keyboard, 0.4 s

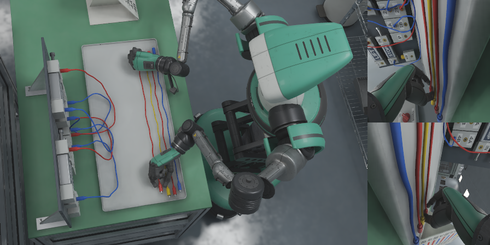R 27 1577 881, -29 53 79, -95 -4 -32, 7, tips 13 31 124, 15 63 126, 7 44 74, -10 40 66, -21 39 59. L 127 1578 380, 3 53 -85, 100 4 6, 9, tips 13 -30 124, 15 -63 125, 7 -43 75, -10 -40 66, -21 -39 59. Base. Camera 1592, 12 93 36, 99 -13 0

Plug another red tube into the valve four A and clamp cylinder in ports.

R> f1 thumb 1 0 1 L> f1 x6 thumb 0 -6 -1 index 1 4 -1 middle 0 0 -2
